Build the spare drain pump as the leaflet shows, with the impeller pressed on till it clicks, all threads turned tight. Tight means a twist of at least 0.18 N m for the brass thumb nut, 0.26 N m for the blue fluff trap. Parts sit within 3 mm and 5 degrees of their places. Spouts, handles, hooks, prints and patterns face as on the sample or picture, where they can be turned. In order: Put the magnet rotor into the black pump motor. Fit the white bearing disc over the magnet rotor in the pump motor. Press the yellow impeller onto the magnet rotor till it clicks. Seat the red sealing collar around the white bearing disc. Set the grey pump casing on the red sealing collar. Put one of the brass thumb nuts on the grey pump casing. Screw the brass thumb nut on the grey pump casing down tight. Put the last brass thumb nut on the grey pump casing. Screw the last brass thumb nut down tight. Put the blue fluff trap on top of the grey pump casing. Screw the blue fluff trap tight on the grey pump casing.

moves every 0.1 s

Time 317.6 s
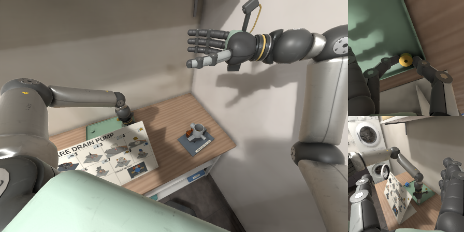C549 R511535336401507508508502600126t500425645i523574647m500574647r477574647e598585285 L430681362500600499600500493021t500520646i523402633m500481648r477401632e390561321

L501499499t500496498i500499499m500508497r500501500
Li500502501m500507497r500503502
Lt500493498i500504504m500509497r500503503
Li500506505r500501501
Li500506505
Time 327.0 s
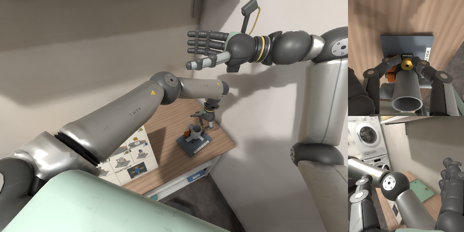C549 R511536336401507508508502600126t500425645i523574647m500574647r477574647e597586284 L545661367499600500556500417018t500520645i523398629m500483646r477397629e490558326

L486499492
L490497492
L501497490t500497499
L509498493t500496499
L511501500t500498499m500502499
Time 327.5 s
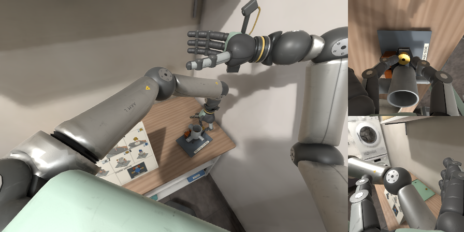C549 R511536336401507508508502600126t500425645i523574647m500574647r477574647e598586284 L545660364499600500557501418023t500519645i523398629m500479648r477397629e487556328

L512503504t500499500m500505498
L514501504m500505498
L508498505m500505499
L494496507m500501500
L485498504
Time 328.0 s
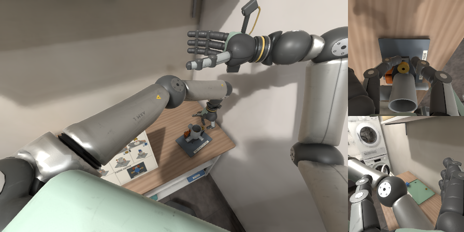C549 R511536336401507508508502600126t500425645i523574647m500574647r477574647e597586285 L547661368499600500556500417016t500518645i523398629m500484646r477397629e494559324

L484501497
L486502492
L486499492
L490497492
L500497490
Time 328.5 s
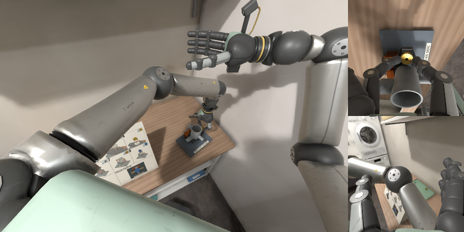C549 R511536336401507508508502600126t500425645i523574647m500574647r477574647e597586285 L543660365499600500557500418019t500520645i523398629m500483646r477397629e485556330

L508499493m500499500
L511502500m500501500
L512504504
L514502504m500504500
L508497505m500504500
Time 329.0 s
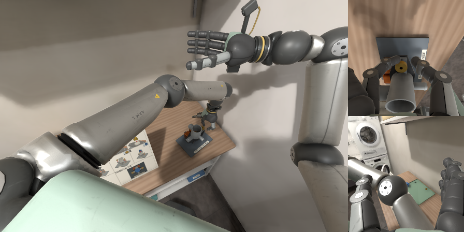C549 R511536336401507508508502600126t500425645i523574647m500574647r477574647e597586284 L549661366499600499556500417019t500519645i523398629m500482647r477397629e493559324

L495495507m500502500
L485498505
L484502497m500499500
L486502492
L486499492
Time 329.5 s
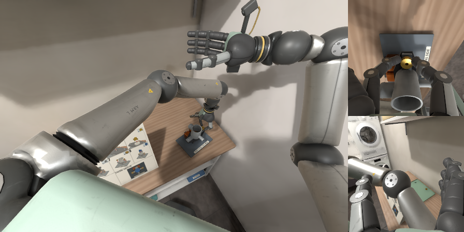C549 R511536336401507508508502600126t500425645i523574647m500574647r477574647e597586284 L545661366500600500556500417018t500519645i523398629m500483647r477397629e489558327

L486498495
hold
Lt500496499
L496500500
Lt500495498
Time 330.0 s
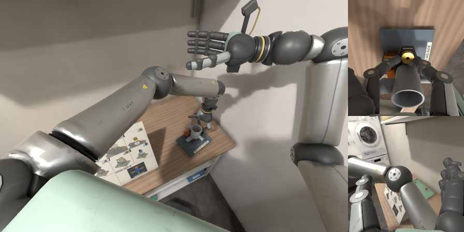C549 R511536336401507508508502600126t500425645i523574647m500574647r477574647e597586285 L542661365500600500556500417021t500522646i523398629m500483647r477397629e484556330

Lt500494498
Lt500493498
L497498496
L498497490500499500500t500493498
L502498493t500494498
L507501501500499500500t500499500
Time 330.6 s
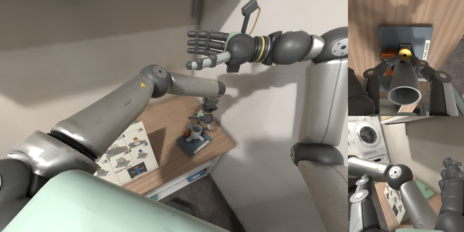C549 R511536336401507508508502600126t500425645i523574647m500574647r477574647e597586284 L542660363500600499557500418016t500516644i523398629m500482647r477397629e483555330

L511502505t500502501m500501499
L514500504t500503501m500502499
L505499505t500503501
L493497507m500504499
L485498504m500502500
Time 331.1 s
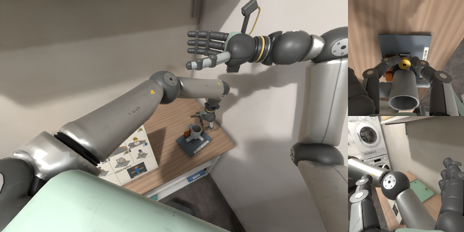C549 R511536336401507508508502600126t500425645i523574647m500574647r477574647e597586285 L546661366499600499557500418017t500518645i523398629m500483646r477397629e489557327

L485501495
L485502491m500499500
L484502492e483503508
L492501492
L504500490
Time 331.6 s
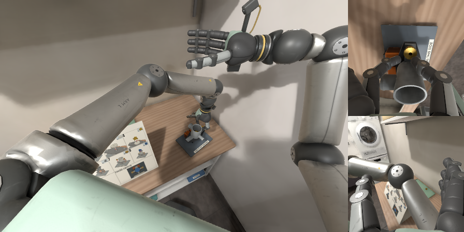C549 R511535336401507508508502600126t500425645i523574647m500574647r477574647e597585285 L540660364500600499558500418018t500518645i523398629m500483646r477397629e481555332

L511499494
L511501501
L511501505
L513500504m500502500
L505499505
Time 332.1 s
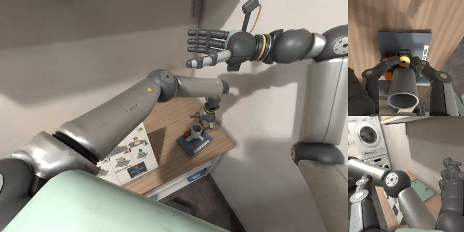C549 R511535336401507508508502600126t500425645i523574647m500574647r477574647e597585285 L546660365499600499558500418020t500519645i523398629m500481646r477397629e489557327

L492498507m500503500
L485499504
L485501496m500500501
L485501492
L484501492m500499500
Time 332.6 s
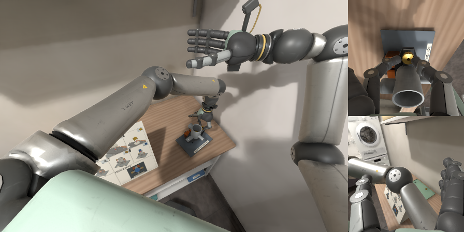C549 R511535336401507508508502600126t500425645i523574647m500574647r477574647e597585285 L542659366500600500557500418019t500519645i523398629m500483647r477397629e483556330

L492500492
L504499490t500499500
L511500494
L511502502
L512501505
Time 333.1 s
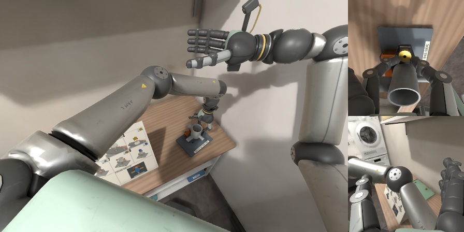C549 R511535336401507508508502600126t500425645i523574647m500574647r477574647e597585285 L543660364499600500558500418019t500518645i523398629m500481647r477397629e485556330

L513500504m500502500
L505499505
L492498507m500503500
L485499504
L486501496
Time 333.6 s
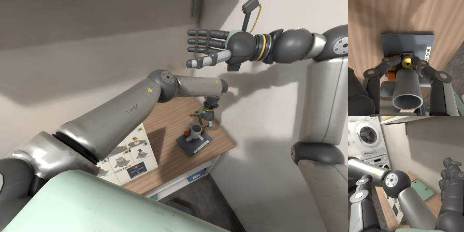C549 R511535336401507508508502600126t500425645i523574647m500574647r477574647e597585285 L544660367499600499557500418018t500519645i523398629m500483647r477397629e487557328

L485501491
L483501492
L491501492m500499500
L504500490
L512500494
